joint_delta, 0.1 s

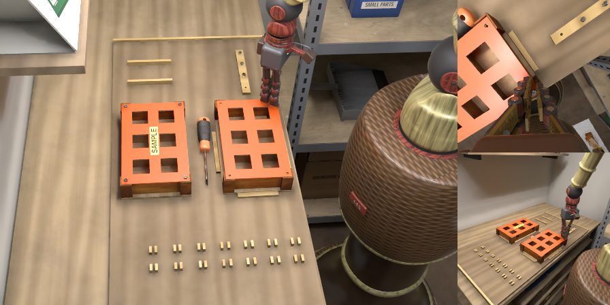R joints 54 0 41 114 1 26 0, 265 -320 86, 0 1 -100, -82 -57 -1, 8. Torso joints 299. Base. Camera 978 624 1208, -35 -55 -75, -87 48 5

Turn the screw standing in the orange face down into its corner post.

R504498499504501498789498 B500500500
